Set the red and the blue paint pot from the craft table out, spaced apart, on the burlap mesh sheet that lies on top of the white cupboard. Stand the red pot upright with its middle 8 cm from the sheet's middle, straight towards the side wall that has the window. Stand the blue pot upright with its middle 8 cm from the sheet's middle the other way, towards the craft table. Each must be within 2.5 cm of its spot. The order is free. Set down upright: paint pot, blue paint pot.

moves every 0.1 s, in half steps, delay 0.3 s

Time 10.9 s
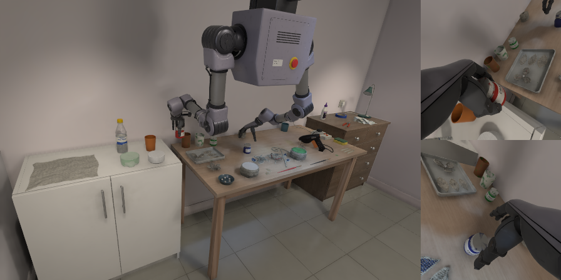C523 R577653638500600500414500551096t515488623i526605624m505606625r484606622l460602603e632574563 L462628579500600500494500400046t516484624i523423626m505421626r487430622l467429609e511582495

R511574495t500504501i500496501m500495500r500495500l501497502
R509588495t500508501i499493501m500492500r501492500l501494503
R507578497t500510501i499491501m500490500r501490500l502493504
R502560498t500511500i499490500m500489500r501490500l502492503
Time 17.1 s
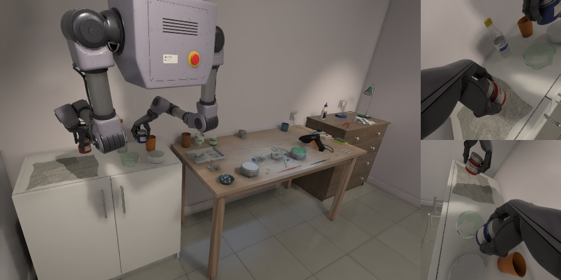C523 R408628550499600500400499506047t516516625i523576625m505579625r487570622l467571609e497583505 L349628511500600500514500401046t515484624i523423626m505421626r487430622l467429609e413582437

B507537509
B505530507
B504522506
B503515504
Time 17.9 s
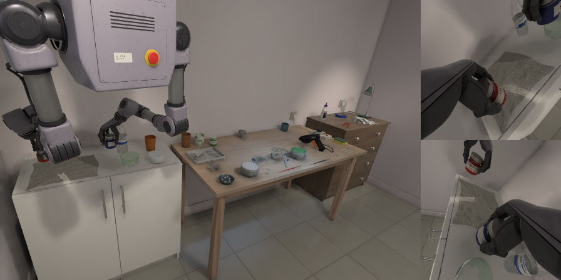C523 R375628530500600500400500500047t516516625i523576625m505579625r487570622l467571609e466583489 L319628487500600500519500402046t515484624i523423626m505421626r487430622l467429609e386582417

hold
hold
hold
R470512498t502530493i499484497 L487514520500496500500
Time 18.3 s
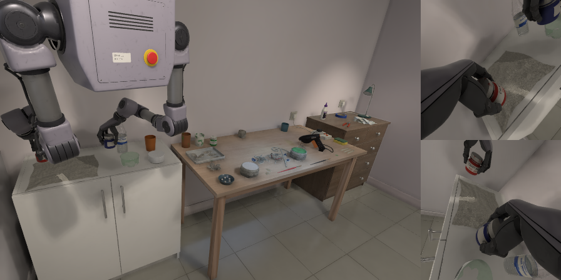C523 R375628529499600500400499500047t516516625i523576625m505579625r487570622l467571609e466583489 L318628487500600500519500402046t515484624i523423626m505421626r487430622l467429609e386582417

R438526497500502500500 L472528540500492500500
R415534498 L460536553500490500500
R409538497500502500500 L460542557500488500500
R410546493500504500500 L462550557500486500500
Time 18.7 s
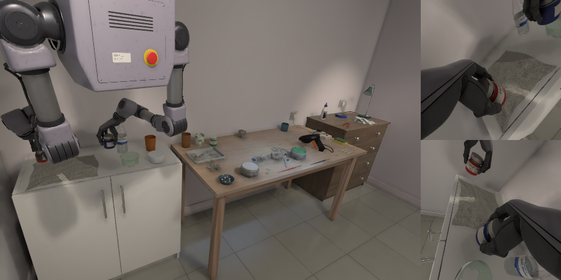C523 R374628529500600500400500500047t516516625i523576625m505579625r487570622l467571609e463583488 L318628487500600500520500402046t515484624i523423626m505421626r487430622l467429609e385582418

R410550495 L462556555502488502500t502471493i499516497m500513496
R416558496500502500500 L467562548502488502500
R428564498 L474566539500488500500
R450566497502504500500 L484564526500488500500
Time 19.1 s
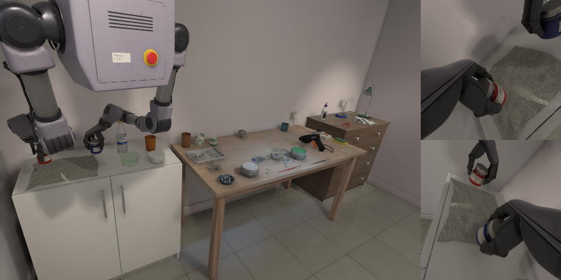C523 R354638528500600500400500502047t515516625i523576625m505579625r487570622l467571609e446581489 L309639500501600499529499404046t516484624i523423626m505421626r487430622l467429609e376579428

R470562498 L490556513502490502500
R490550499 L497544504502494502500
R498536500 L500532500500496500500
R500526502 L500520500500496500500
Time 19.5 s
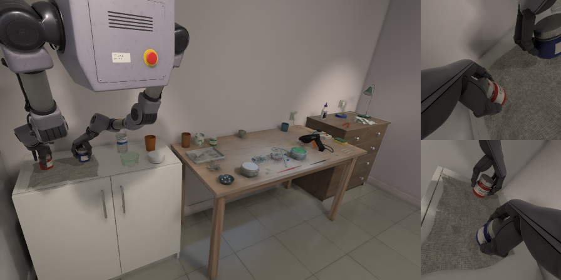C523 R338651527500600500400500504047t515516625i523576625m505579625r487570622l467571609e430575496 L303652508501600499537499407046t515484624i523423626m505421625r487430622l467429609e366574437

R500518502 L500514500
hold
L503508496
hold
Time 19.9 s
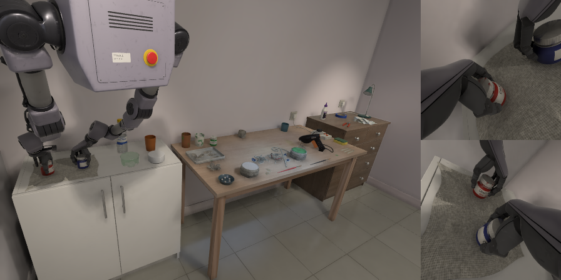C523 R337660527500600500400500504047t515516625i523576625m505579625r487570622l467571609e425571501 L303660509500600500540500409046t515484624i523423626m505422625r487430622l467429609e363571440

hold
R502504498t501515498i500492499m500494499r500499500 L502504498t501485498i500508499m500506499
R500500500t500501500i500499500m500499500r500499500 L500500500500500500500t500499500i500501500m500501500r500501500
Rt500499500i500501500m500501500r500501500l500501500 Lt500501500i500499500m500499500r500499500l500499500
hold
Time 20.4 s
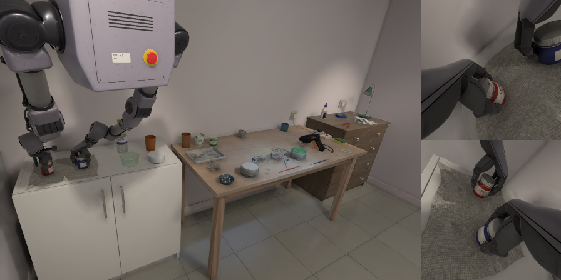C523 R336660528500600501400500505047t515516625i523576625m505579625r487570621l467571609e424571502 L302660509500600500541500409046t515484624i523424626m505422625r487430622l467429609e363571441

Rt500501500i500501500m500501500r500502500l500502500 Lt500499500i500499500m500499500r500498500l500498500
R500496500t500500499i500501500m500501500r500502500l500502500 L500496500t500500499i500499500m500499500r500498500l500498500
R500478500t500496500i500505500m500505500r500505500l499505500 L500480500t500504500i500495500m500495500r499494500l499495500
R500456500t500492500i501509500m500509500r499512500l498511500 L500458500t500508500i501491500m500492500r499489500l498489500
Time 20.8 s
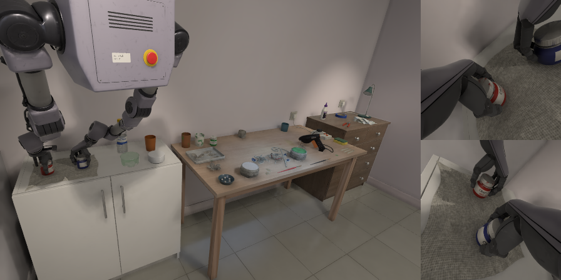C523 R336660528500600501400500504051t515513625i523578625m505580625r487571622l467572609e424571502 L302660509500600500541500409050t515487624i523422626m505420625r487429622l467428609e362571441

R504426503t500490500i501510500m500510500r499514500l497515500 L501430496t500510500i501490500m500490500r499484500l497485500
R511404510t500491500i501510500m500510500r499516500l497514498 L500408488t500509500i501490500m500489500r499485500l497486499
R527402524t500491500i501510500m500510500r499514500l498511497 L496402473t500509500i501491500m500489500r499486499l498490497
R539410538t500493500m500508500r499510500l498507497 L494408459t500507500i501492500m500492500r499490499l499493497
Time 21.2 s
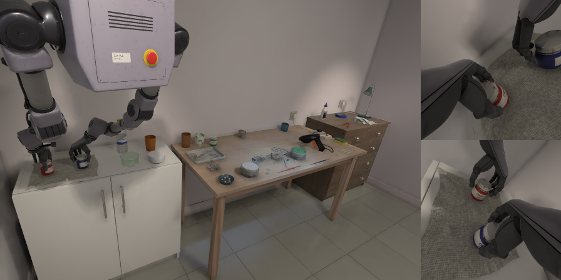C523 R336655528500600501400500504059t515510624i524583626m505585626r487577622l465578610e426573499 L302655509500600500541500409059t515490624i524417626m505416625r487423622l465422610e365572439

R544428545m500504500 L493426451m500496500l499495498
R538450542m500500499 L493448451m500500499r500498500
R526472528i500501500m500499500l500501500 L495470467m500501500
Rm500499500
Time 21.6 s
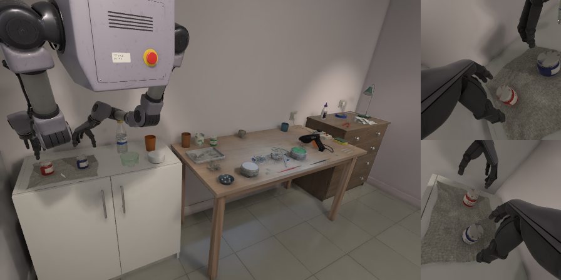C523 R342633534500600501400500505085t515497624i525596626m505598626r485596622l462595607e435577494 L301633503499600501541501409085t515503624i525403626m505402625r485404621l463408608e373577432

hold
hold
hold
hold
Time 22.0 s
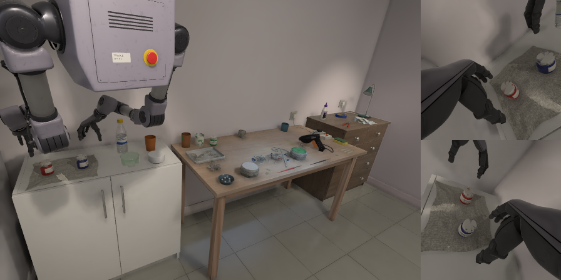C523 R347628538500600500400500504086t515496624i525597626m505598625r485597622l462596606e439578498 L301628497500600500541501409086t515504624i525402626m505402625r485403622l462405607e373579426

hold
hold
hold
hold
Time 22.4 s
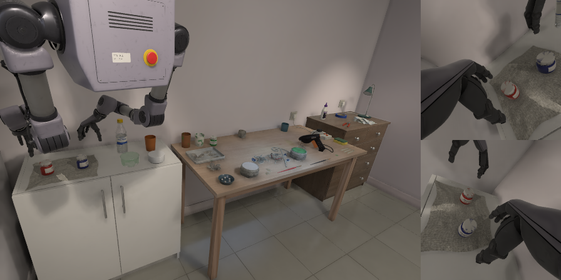C523 R347628538500600500400500504086t515496624i525597626m505598625r485597622l462596606e439578498 L301628497500600500541500409086t515504624i525402626m505402625r485403622l462405607e373579426

hold
hold
hold
hold
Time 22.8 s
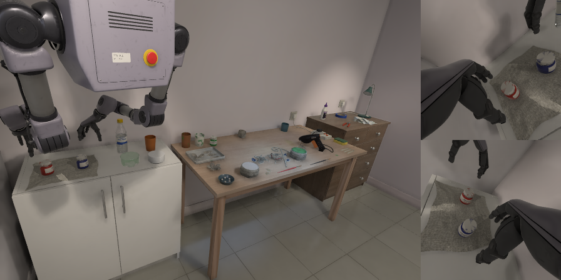C523 R347628538500600500400500504086t515496624i525597626m505598625r485597622l462596606e439578498 L301628497500600500541500409086t515504624i525402626m505402625r485403622l462405607e373579426

done
